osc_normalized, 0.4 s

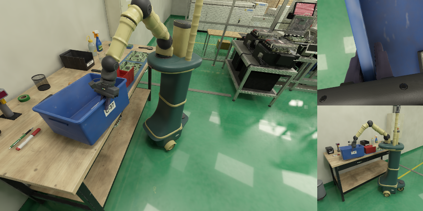R 632 276 1058, 34 12 -93, 56 -82 10, 15. Camera 732 874 1565, -45 -60 -66, -83 56 5

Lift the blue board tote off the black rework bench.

[-0.037, 0.036, 0.565, -0.081, -0.055, -0.015, 0.99]
